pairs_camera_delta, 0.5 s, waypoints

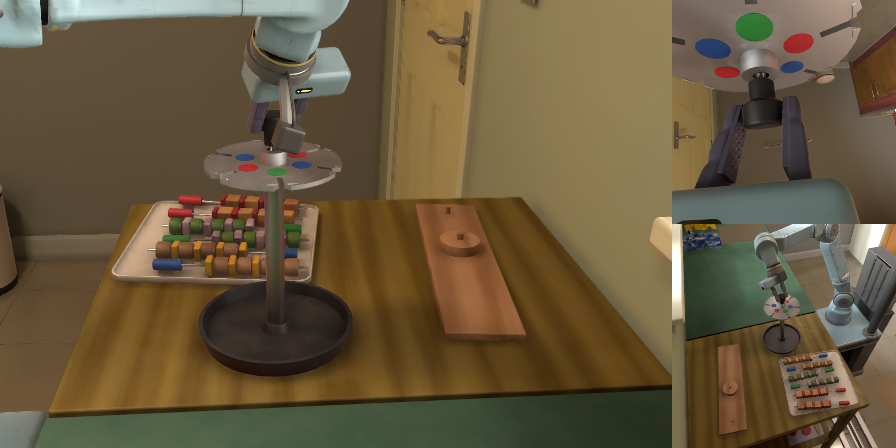R -82 -113 785, -28 53 80, -89 17 -42, 31. Base. Camera 510, 2 -91 -42

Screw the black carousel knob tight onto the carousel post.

position x=-1 y=+4 z=+4 rotation rx=-0.6 ry=+10.0 rz=+4.8 grip=-8 | base forward=+0 left=+0 turn_left=+0.0
